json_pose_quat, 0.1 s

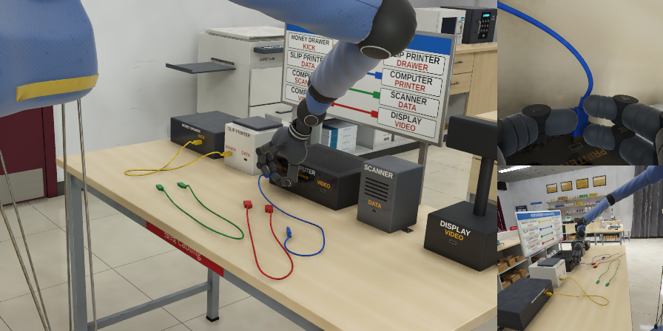R 764 -128 845, 11 55 -83, 3 83 55, 5, tips 0 -14 157, 15 12 160, -15 14 161. Base. Camera -563 -1204 1426, 72 63 -31, 67 -74 4
{"arm": {"position": [0.764, -0.128, 0.845], "rotation": [0.046, 0.029, 0.956, 0.289], "gripper": 0.005, "thumb": [0.000, -0.014, 0.157], "index": [0.015, 0.012, 0.160], "middle": [-0.015, 0.014, 0.161]}, "base": [0.000, 0.000, 0.000]}

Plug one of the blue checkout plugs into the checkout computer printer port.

{"arm": {"position": [0.769, -0.129, 0.845], "rotation": [0.047, 0.029, 0.956, 0.288], "gripper": 0.000, "thumb": [0.000, -0.003, 0.151], "index": [0.015, 0.004, 0.155], "middle": [-0.015, 0.004, 0.155]}}
